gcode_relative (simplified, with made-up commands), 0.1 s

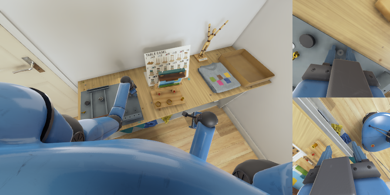R 360 -244 889, 25 -2 -97, -97 2 -25, 66. L 560 227 763, 16 -14 -98, -66 -75 0, 36. Base. Camera 94 14 1593, 47 10 -88, 21 -98 0

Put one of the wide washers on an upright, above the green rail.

T2 G91 G1 X0.3 Y0.0 Z-0.5 A0.0 B0.0 C0.0 S0.0
